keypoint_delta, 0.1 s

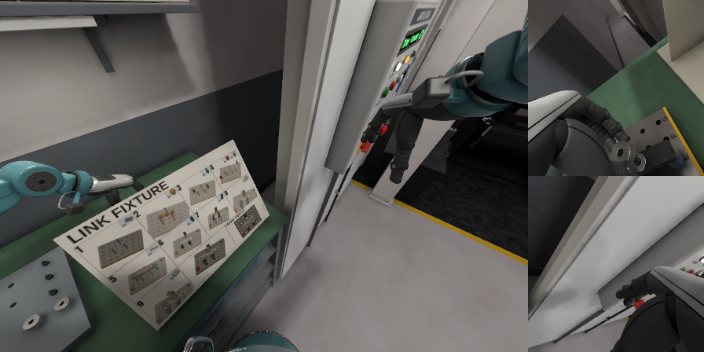R 218 199 265, 0 100 0, 3 0 100, 96, tips 15 -12 123, 21 106 124, 4 106 125. L -408 445 340, 0 100 0, -44 0 -90, 21, tips 15 -28 124, 23 -64 126, 6 -63 125. Base. Camera 556, 0 69 72, 100 0 0

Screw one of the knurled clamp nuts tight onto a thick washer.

L500509500507500513493500486t501490497i499505498m500505498 B500500500
